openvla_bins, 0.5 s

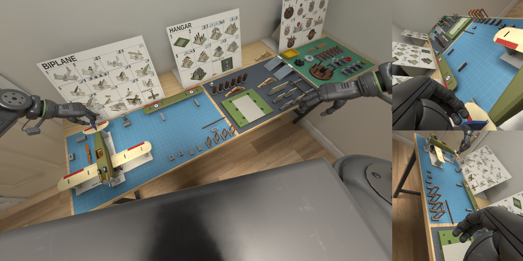R 384 -63 464, 0 48 88, -95 -26 15, 50, tips 13 8 104, 20 70 105, 5 70 105, -8 34 55, -18 33 50. L -434 -34 580, 2 41 91, -89 43 -18, 7, tips 13 -28 104, 20 -48 105, 6 -48 105, -8 -36 47, -19 -35 43. Base. Head -12 62. Camera 1425, 0 -47 -88

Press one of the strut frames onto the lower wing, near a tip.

128 128 128 128 128 128 159 128 128 128 128 128 128 128 128 128 128 128 128 128 128 128 128 122 116 128 128 128 44 128 128 128 128 127 128 128 127 128 128 129 132 128 129 131 128 128 128 128 128
